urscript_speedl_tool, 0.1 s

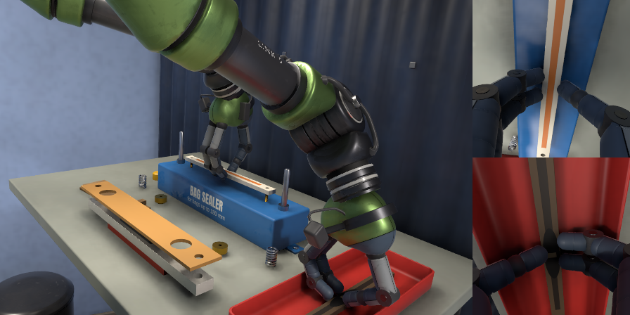R 156 304 445, -3 100 3, -66 -4 75, 9, tips 0 -12 128, 12 14 130, -12 14 131. L -4 226 733, -3 100 -3, 74 4 67, 12, tips 0 15 144, 12 -15 146, -12 -15 146. Base. Camera 313, 2 26 96, 100 -7 0

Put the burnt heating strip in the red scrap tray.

speedl(in_tool([0.000, 0.000, 0.000, 0.00, 0.00, 0.00]), a=5) # right
rq_move(221) # right
set_thumb([0.000, -0.017, -0.001]) # right
set_index([0.000, 0.013, 0.000]) # right
set_middle([0.000, 0.013, 0.000]) # right
speedl(in_tool([0.001, 0.004, 0.031, 0.00, 0.00, 0.00]), a=5) # left
rq_move(255) # left
set_thumb([0.000, 0.000, 0.000]) # left
set_index([0.000, 0.000, 0.000]) # left
set_middle([0.000, 0.000, 0.000]) # left
set_base([0.000, 0.000, 0.00])
